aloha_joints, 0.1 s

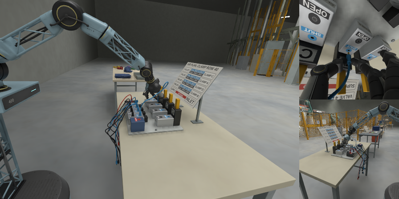R joints 8 54 17 76 16 25 -134, 996 119 977, 45 34 -82, -52 85 7, 6, tips 0 -16 175, 30 95 176, 0 13 177, -30 108 170. Torso joints 549. Base. Camera 681 -839 1309, 24 92 -32, 97 -23 5
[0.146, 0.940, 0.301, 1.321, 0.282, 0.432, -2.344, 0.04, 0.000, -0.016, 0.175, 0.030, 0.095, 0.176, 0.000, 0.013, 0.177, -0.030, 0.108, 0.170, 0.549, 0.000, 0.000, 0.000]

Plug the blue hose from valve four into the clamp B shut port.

[0.151, 0.946, 0.310, 1.331, 0.282, 0.410, -2.354, 0.00, 0.000, 0.014, 0.158, 0.030, 0.095, 0.176, 0.000, -0.034, 0.146, -0.030, 0.108, 0.170, 0.549, 0.000, 0.000, 0.000]
